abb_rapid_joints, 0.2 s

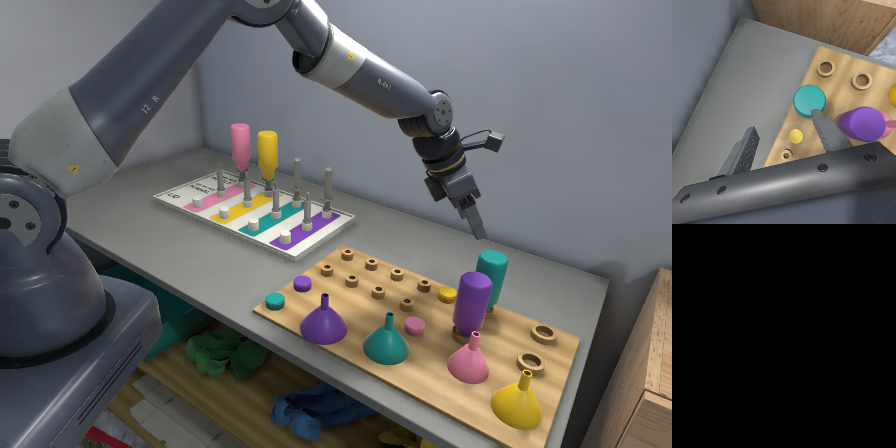R joints 52 56 61 -20 36 -143, 445 -557 944, 13 -49 -86, -96 -26 0, 69. Torso joints 535. Base. Camera -334 -432 1326, 87 14 -47, 18 -98 4
MoveAbsJ [51.6,56.1,61.2,-19.8,35.9,-143.5], vmax, fine, tool0;
g_MoveTo 69.0;
Set_torso [534.9];
Set_base [0.0,0.0,0.0];

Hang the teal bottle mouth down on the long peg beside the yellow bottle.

MoveAbsJ [54.8,59.1,56.4,-20.1,38.1,-143.1], vmax, fine, tool0;
